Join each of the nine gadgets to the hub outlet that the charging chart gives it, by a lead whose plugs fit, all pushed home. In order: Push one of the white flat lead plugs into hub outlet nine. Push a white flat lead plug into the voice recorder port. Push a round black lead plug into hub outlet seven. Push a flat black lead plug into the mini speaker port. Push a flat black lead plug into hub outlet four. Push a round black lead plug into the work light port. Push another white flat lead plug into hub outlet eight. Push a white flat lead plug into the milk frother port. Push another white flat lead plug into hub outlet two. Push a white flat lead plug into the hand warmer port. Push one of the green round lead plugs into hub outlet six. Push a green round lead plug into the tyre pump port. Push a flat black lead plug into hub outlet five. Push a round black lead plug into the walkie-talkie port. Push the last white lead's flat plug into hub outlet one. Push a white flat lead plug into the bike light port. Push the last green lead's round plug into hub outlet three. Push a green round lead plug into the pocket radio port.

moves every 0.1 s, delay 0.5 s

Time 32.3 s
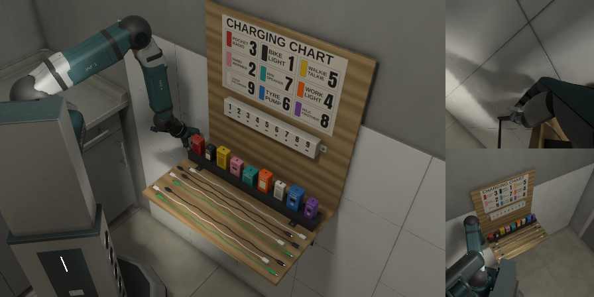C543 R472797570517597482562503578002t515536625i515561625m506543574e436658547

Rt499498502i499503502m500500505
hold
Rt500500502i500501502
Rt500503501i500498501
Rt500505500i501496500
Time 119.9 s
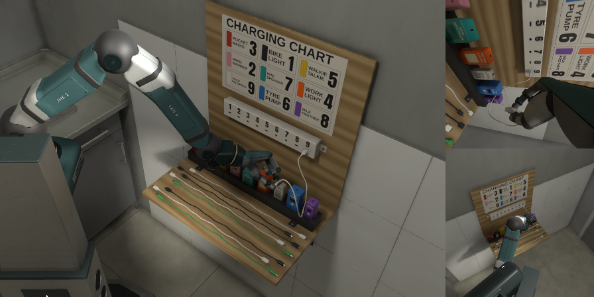C543 R537738469555569453574486566000t513536624i525555626m507545563e439630472

R490491482500503503500
R493494487500502502500
R497496492t503520493i497481491
R499499496500501501500
Rt505519493i496480490
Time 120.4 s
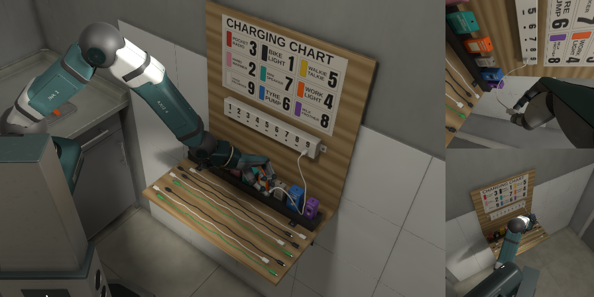C543 R531732458547572449579491561001t514534624i517555625m507545563e433623467

hold
Rt509519493i497480491
Rt507519494i502484494
Rt503517494i502486494
Rt500515495
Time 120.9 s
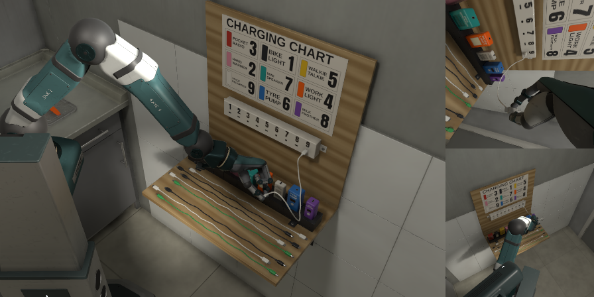C543 R528729452543573447582494558000t515535624i525555626m507545563e429620465

Rt499513496i502487495
Rt498513496
Rt498512496i501487496
Ri501488496
hold
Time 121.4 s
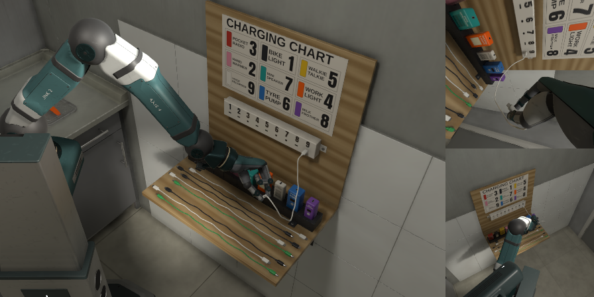C543 R528729452543574447582494557001t521535625i516556626m507545563e429620465

Rt499511497
hold
hold
hold
hold
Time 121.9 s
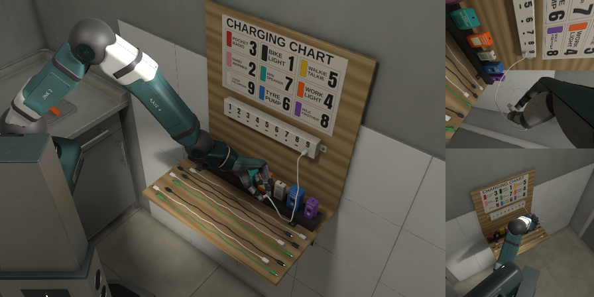C543 R528729452543574447582494557002t519535625i516557626m507545563e429620465

R496503500496497505500
R492507499491493511500t499510497i502489496
R487512497486488517500
R483515496484484522500
R480517496484481524500t499509497i501490497
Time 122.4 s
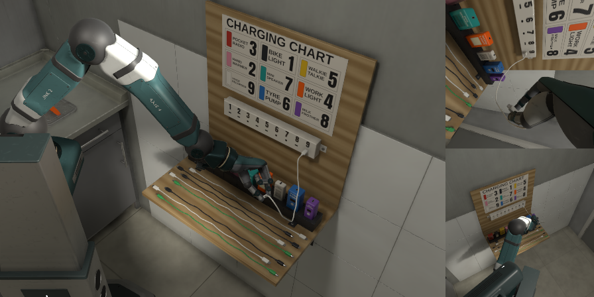C543 R528729452543574447582494557002t518534625i516557626m507545563e429620465

R480516495485479525500
R480517495487478525500
R480517494489477525500
R480518494491476525500
R480518494494476525500
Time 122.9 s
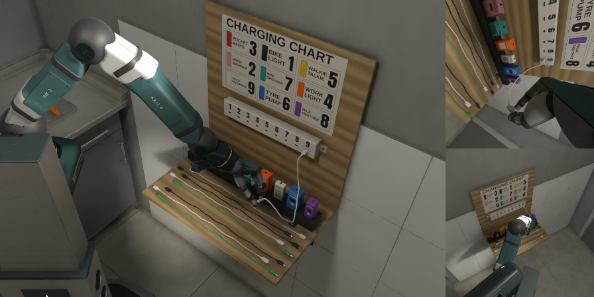C543 R522734451535572440569523569002t517534625i516557626m507545563e429620465

R481520493496476525500
R481523493499476525500
R481527492502476526500
R481529492504477526500
R482531492507478525500
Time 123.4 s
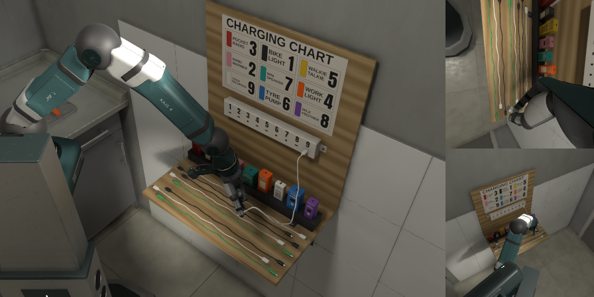C543 R511743448529572437517561578002t516534625i516557626m507545563e433624464

R484533492509480524500
R485534493510483523500
R486534494511485522500
R489532496510488518500
R493530498508491513500
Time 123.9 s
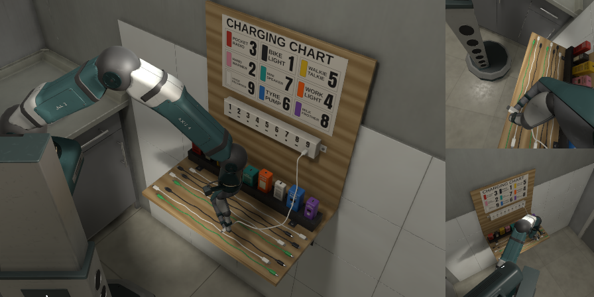C543 R501756444519584449454554571002t516534625i516557626m507545563e443637461

R497526499506495509500
R499524501503497506500
R500522502501499503500
R501520503500499502500
R502519502500499502500
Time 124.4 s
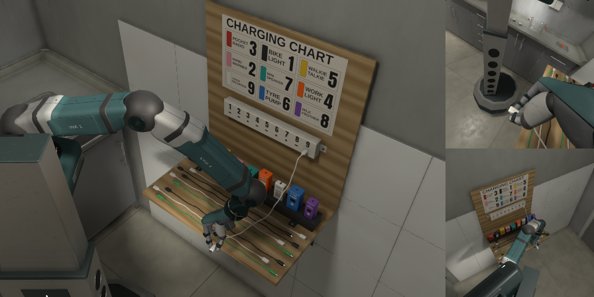C543 R492774441495595468420515557002t516534625i516557626m507545563e453663456

R502519502500500502500
R502516501500500501500
R501512501
R500506501500500500500t500509498
hold
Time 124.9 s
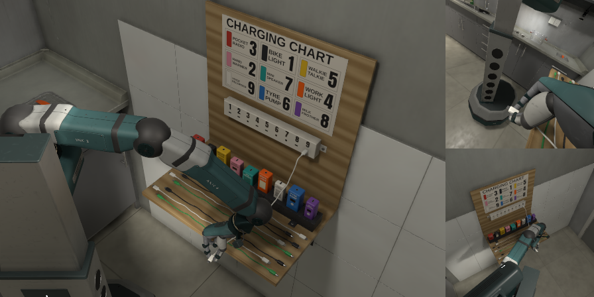C543 R491787442486596474415503553002t516534625i516557626m507545563e456682455

hold
hold
hold
hold
R500500499
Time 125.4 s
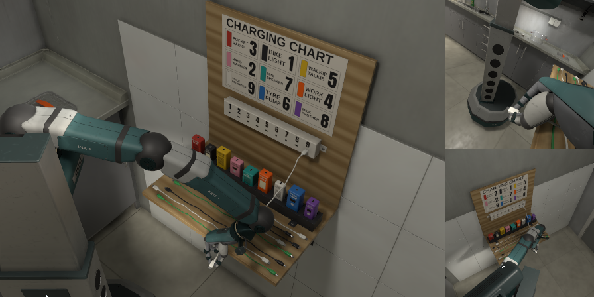C543 R492794442484595474415500553002t516534625i516557626m507545563e455692456

hold
hold
hold
Rt500507498i501492497
Rt500506498i501494498m500499501
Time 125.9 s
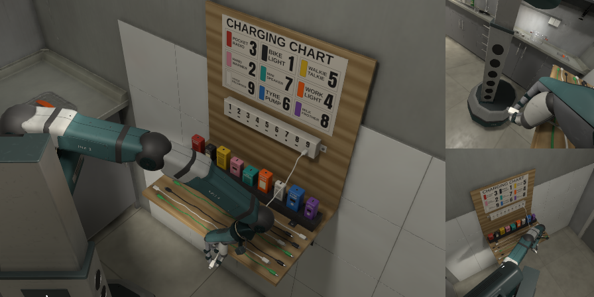C543 R492794442484595474415500553002t515534625i516556626m507545563e455692456

Rt500505498m500499502
Ri501495499m500499503
Rt501505499i501496499m500500504
Rt501504499
Rm499500503
hold
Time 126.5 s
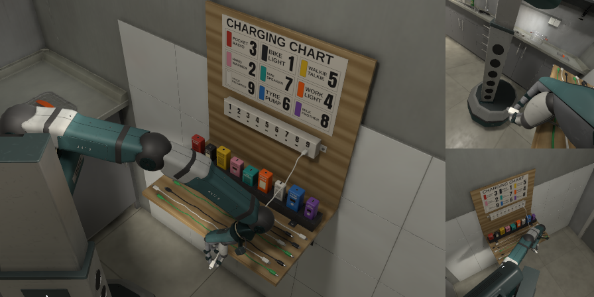C543 R492794442484595474415500553003t515533625i516556626m507545563e455692456

Ri500497499m500500502
hold
hold
hold
Rm500499501
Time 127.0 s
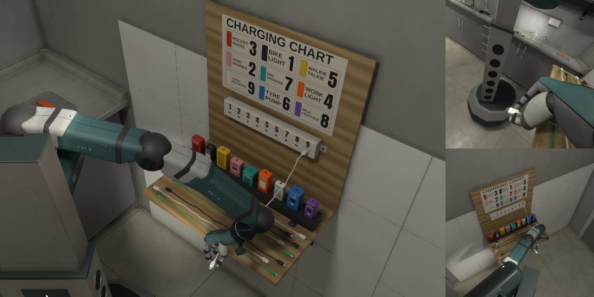C543 R492794442484595474415500553003t515533625i516557626m507544568e455692456

R501498501t501506499i501494498
R504495502t501507499i501493498m500500498
R506493503500500501500
R505493504499500501500t501507498m500500497
R505493504m500500498
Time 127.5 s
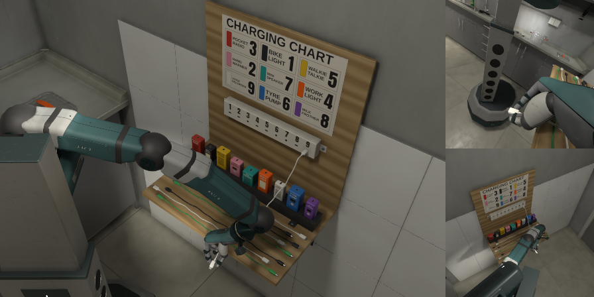C543 R492794442484595474415500553003t515533625i516557626m507544570e455692456

R505493504
R504495503
hold
R500499500500500501500
R500500500
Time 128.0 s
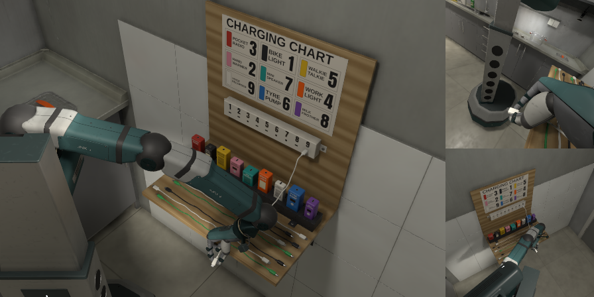C543 R494791443484595473415500553002t515534625i516557626m507544568e455693457

hold
hold
hold
Rt500503499i500496499
Rt500501500i500499500
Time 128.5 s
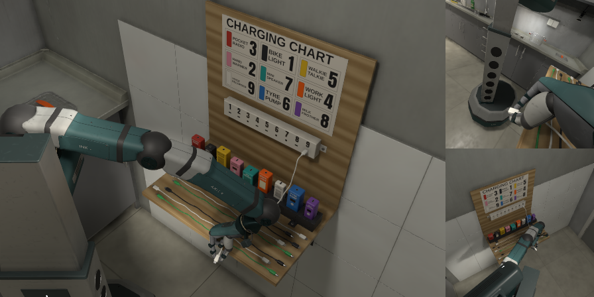C543 R495789444483595473415500553002t515534625i516557626m507544567e456693458

Rt500498500i500502500
Rt500496500i499504500
Rt500492500i499510499m500500502
Rt500494500
Rt500498499i500505499m500501504
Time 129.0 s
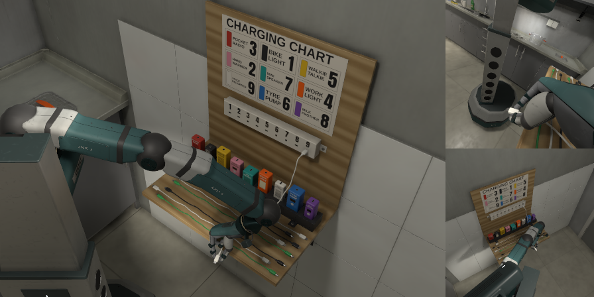C543 R495789444483595473415500553002t515533625i516557626m507544567e455694458

Rt500501500
Ri500499500m499500502
Rt500501500m499500502
hold
Rm500500502
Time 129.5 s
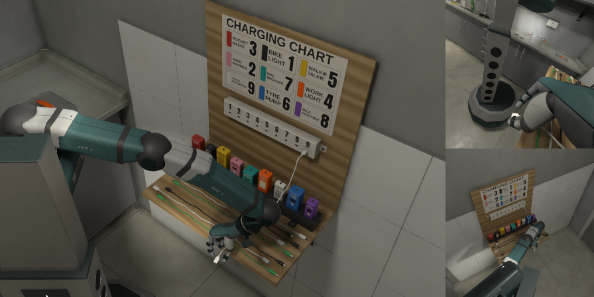C543 R495789444483595473415500553014t515526625i515566625m507544569e455694458

hold
hold
Rm500500501
hold
hold
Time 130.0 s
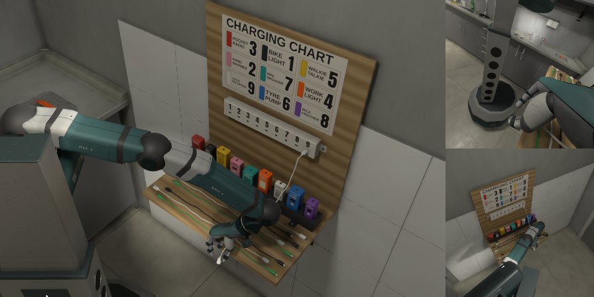C543 R495789444483595473415500553013t515528624i515566625m506544572e455694458

hold
Rt500498500i500501500
R498499498
R496498495500501500500
R494496492501501499500
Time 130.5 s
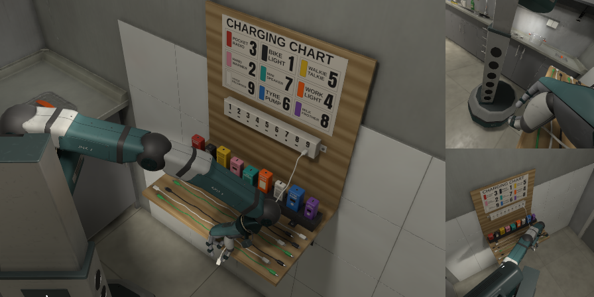C543 R495789444483595473415500553012t515528624i515566625m506544574e455694458

R492494490501501499500
R492490489501502500500
R491485489501502500500
R491478490501502500500
R492472492500502499500
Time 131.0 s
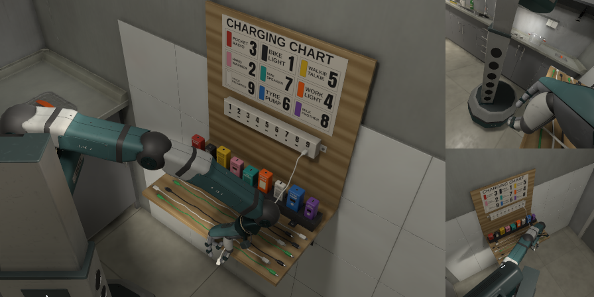C543 R494789443483595473415500553015t515526624i515567625m506544574e455693457

R497466496495506496500
R501462503489512493500
R507467511482518488500
R513475518479524484500
R516481520480528482500
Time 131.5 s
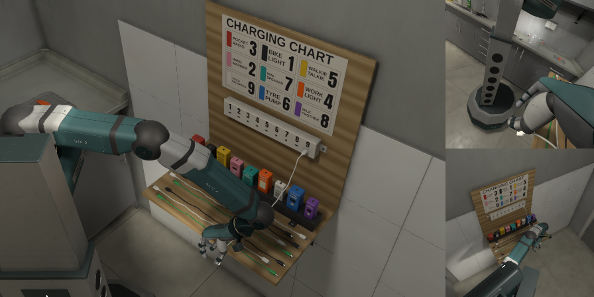C543 R490781437483595475417500556015t515526624i515567625m506544574e455680453

R517485520483530481500
R517486519486531480500
R517486518489532479500
R517486517493533479500
R516486516496532479500
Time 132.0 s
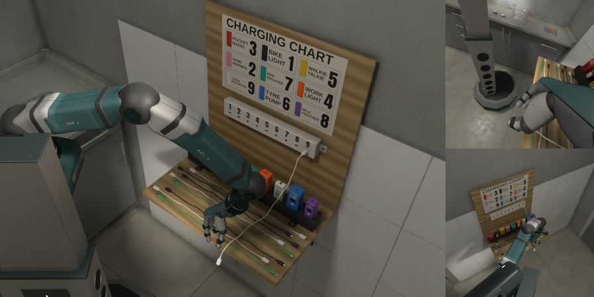C543 R493764442491588453441533574015t515526624i515567625m506544574e451655457

R514488513499526483500
R510491510500519488500
R505496506501510493500
hold
hold
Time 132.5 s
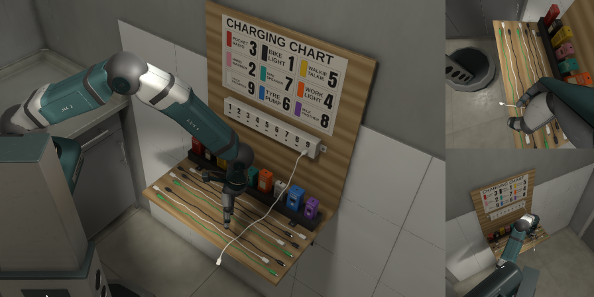C543 R503757452490580440506560580015t515526624i515567625m506544574e445640464

R500499500500500500500
hold
R500500500
B498500502
B494500506
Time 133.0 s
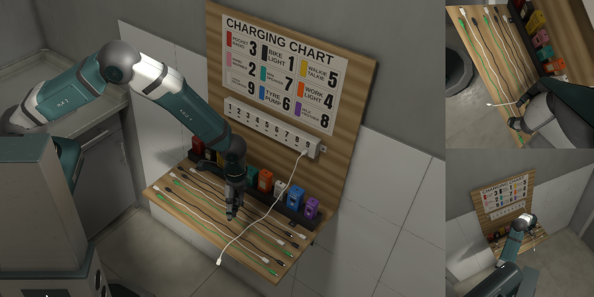C543 R506754455489581443534557575015t515526624i515567625m506544574e441634466

B490500512
B485500517
B481500521
R500500500 B477499525
B473499530
R500500501 B468499534
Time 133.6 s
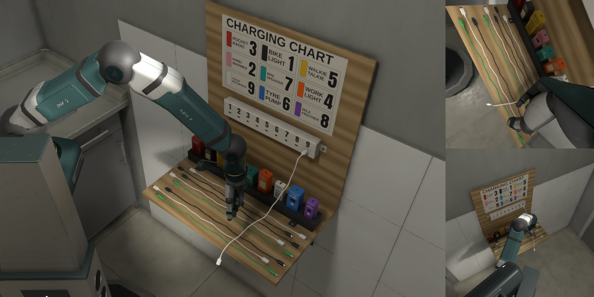C543 R506754455489581443534557575015t515526624i515567625m506544574e441634466

B465499537
B461499542
B457498546
B454498551
B451497554
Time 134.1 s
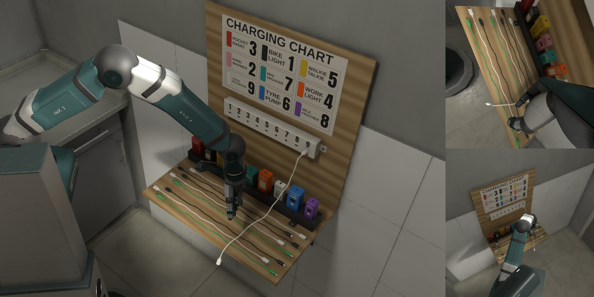C543 R506754456494581442527557577015t515526624i515567625m506544574e441634461

R500500500 B447497557
B444497559
B441497562
B438496566
R500500501 B436496570
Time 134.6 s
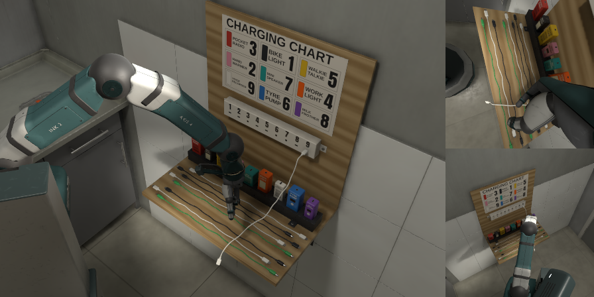C543 R506754456503581442515557581015t515526624i515567625m506544574e441634450

B433495572
B431495573
B430495574
B428495576
B426494579
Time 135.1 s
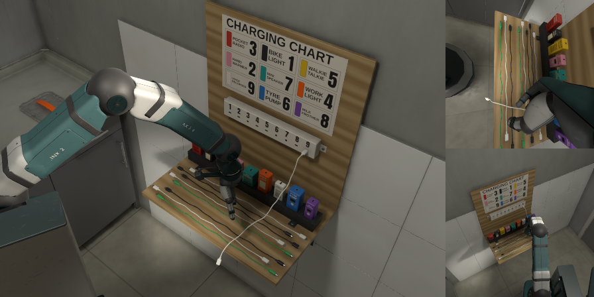C543 R505754456516581444496557582015t515526624i515567625m506544574e443634436

B425494580
B425494580
B424494581
B423493582
B423493582
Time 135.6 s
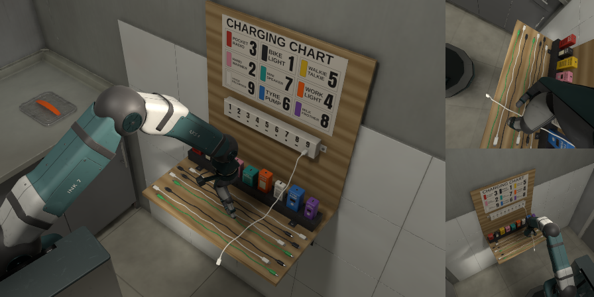C543 R505754457531581451473557578015t515526624i515567625m506544574e451634420

B423494581
B424494580
B423493582
B424493581
B426494578
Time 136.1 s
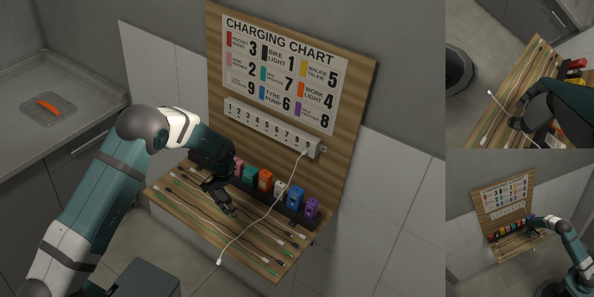C543 R504754457545581463451557566015t515526624i515567625m506544574e464634406

B428494576
B429494575
B430495572
B432495569
B434495568
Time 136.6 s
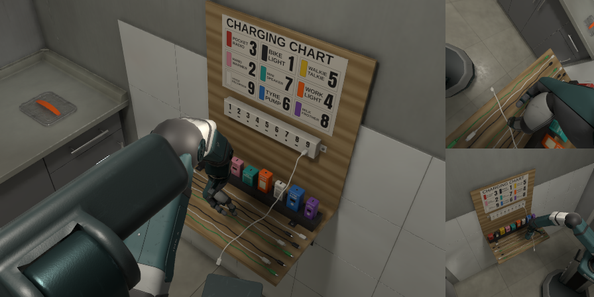C543 R503754457554581478433557547015t515526624i515567625m506544574e481634395

B436495566
B439496562
B442496558
R500500500 B445497555
B448497552
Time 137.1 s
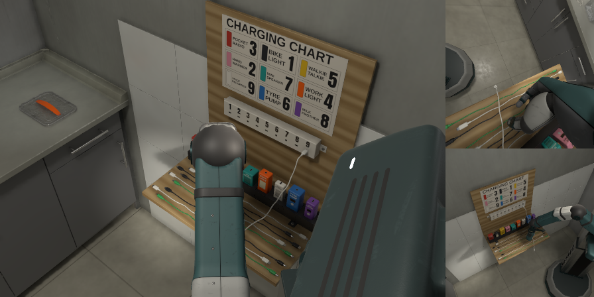C543 R503754457558581494422557527015t515526624i515567625m506544574e499634391

B451497549
B454498545
B458498540
R500500501 B462499537
B466499533
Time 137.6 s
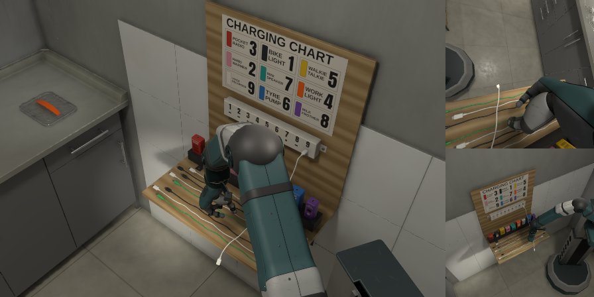C543 R502754456558581509418557507015t515526624i515567625m506544574e514634392

R500500500 B470499529
B474499526
B477500520
R500500500 B481500516
B486500513
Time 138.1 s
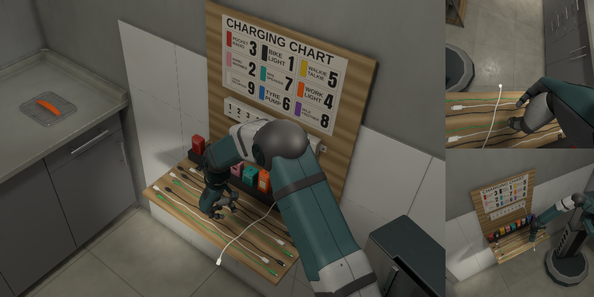C543 R502754456555581519418557492015t515526624i515567625m506544574e526634395

R500500500 B490500511
B495500507
hold
hold
R496505495503506503500 B500500500
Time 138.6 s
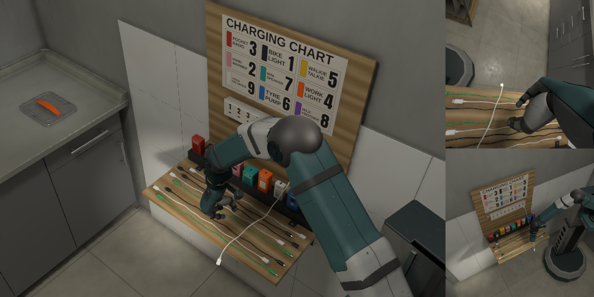C543 R503754457553581524420557484015t515526624i515567625m506544574e532634398

R492512491506512507500
R487519485509519512500
R484524480511524517500
R482526478511526520500
R482527478509525522500
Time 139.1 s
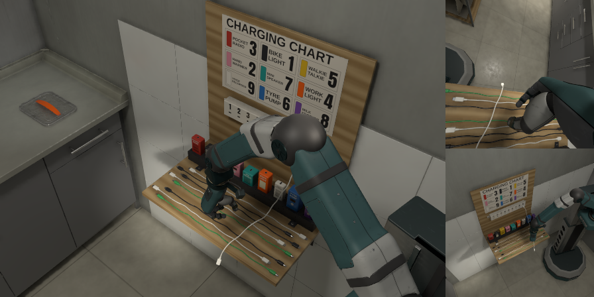C543 R503754457553581525420557483015t515526624i515567625m506544574e533634399

R482527478507524524500
R483526478506523525500
R486521481504518522500
R490515486502512517500
R494508492501506509500
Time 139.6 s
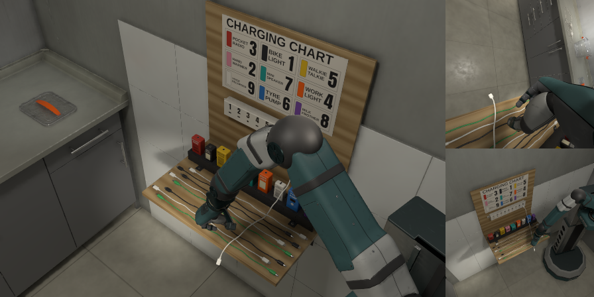C543 R496764449541589522409536521015t515526624i515567625m506544574e531633396

hold
R499501499
R500501499500500500500
R500501500
R502506499501500500500
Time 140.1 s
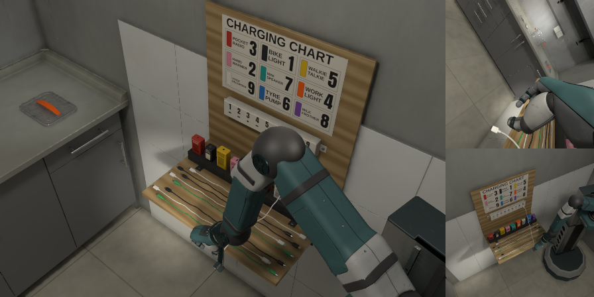C543 R488776440511597520417499555015t515526624i515567625m506544574e524640397

R504513499502500501500
R506521498503499501500
R507527498504499501500
R508530498504499501500
R508529499504499501500
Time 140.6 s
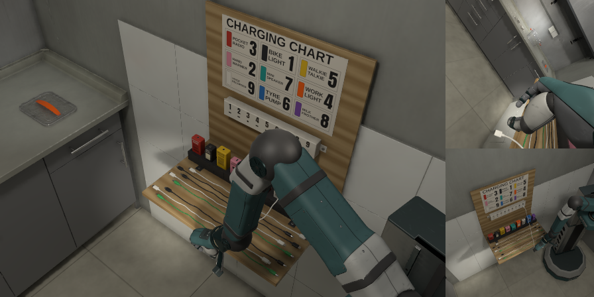C543 R487777439509598520418496557015t515526624i515567625m506544574e524641397

R508523504503500500500
R509517508503500499500
R509510512502501499500
R508507512502501499500
R508504508
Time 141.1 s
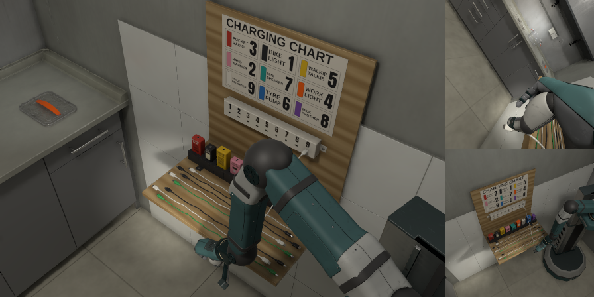C543 R490789438507597525417492555015t515526624i515567625m506544574e521652402

R509503502501500499500
R507502499
R505501498
R503500499500500500500
hold
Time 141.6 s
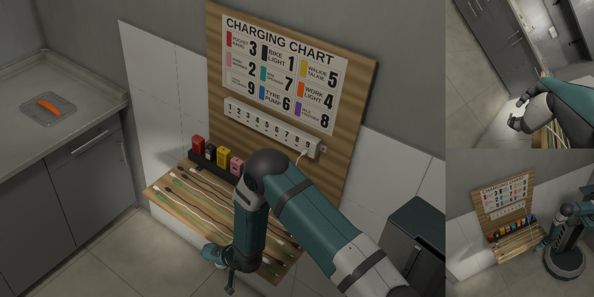C543 R494797443508595530417490555015t515526624i515567625m506544574e522661406

hold
hold
hold
hold
hold
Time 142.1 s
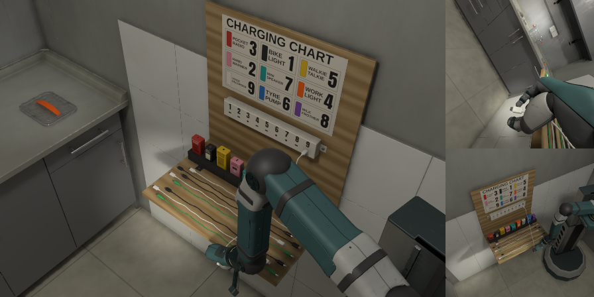C543 R498798443510595531417491555015t515526624i515567625m506544574e523662407

R499498502499501500500
R498497504
R497496504499501500500
R498496504498501500500
hold
R500499501
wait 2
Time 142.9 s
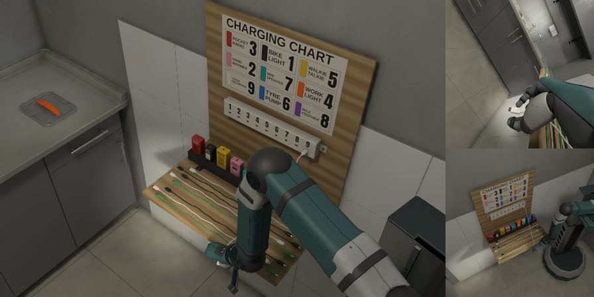C543 R497797444510595530418491556015t515526624i515567625m506544574e523661407

hold
Rt500505500i500495500
hold
Rt500505500i500495500
Rt500504500i500494500
Rt500504500i500495500
Rt500504500i501494500
Rt500501499i500498499
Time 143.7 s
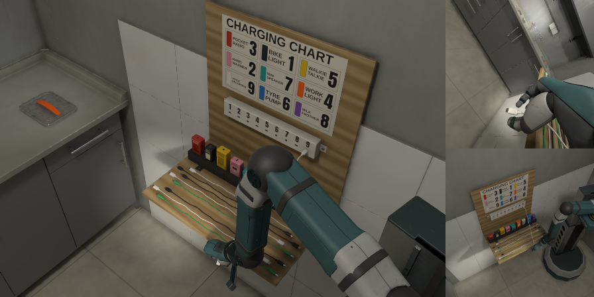C543 R497796445510595528418492557013t515527624i515566626m506544574e524660407

Rt500504499i501494498m500499499
Rt501509497i502491496m500500497
Rt501511497i502490497
Rm500500497
Rm500500497
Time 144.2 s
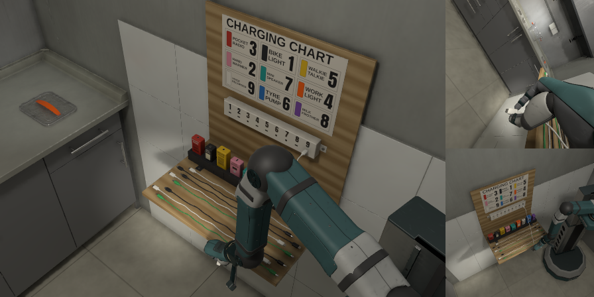C543 R497796445510595528418492557004t515533625i516559626m506544574e524660407

Rm500500497
Ri501490496m500500497
hold
Rm500500497
hold
